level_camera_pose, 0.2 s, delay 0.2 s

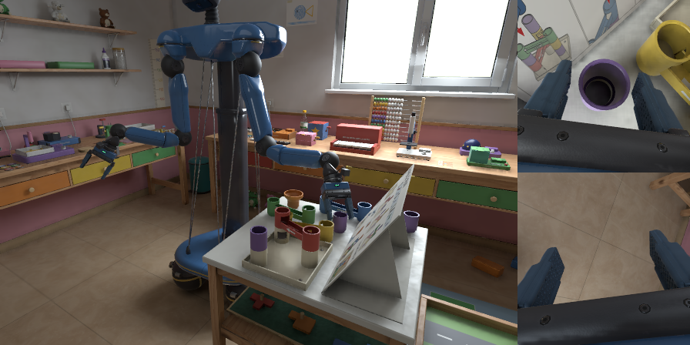R -789 439 1340, -51 79 -34, -83 -56 -5, 94. L 289 483 954, 7 71 -70, -99 0 -10, 67. Base. Camera 543, 0 32 95, 100 0 0
R303610585449579466417444495094 L572621488507571430401500490067 B500500500

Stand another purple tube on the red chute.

L572622488507571430401500490012
